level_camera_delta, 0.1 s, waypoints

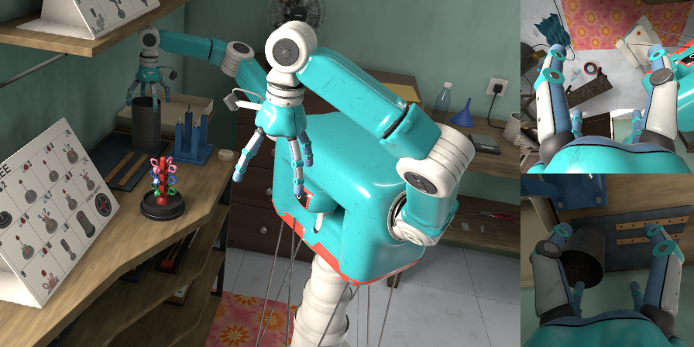R -304 655 1566, 0 100 -1, -88 0 -48, 117, tips 0 -65 123, 65 0 123, 0 65 123, -66 0 123. L 70 419 759, 0 100 0, -52 0 86, 126, tips 0 73 123, 73 0 123, 0 -73 123, -73 0 123. Base. Camera 1679, 5 49 87, 99 -10 0

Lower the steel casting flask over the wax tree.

R482501556501525501501t500500500i500500500m500501500r500500500 L500500500501500500500 B500500500
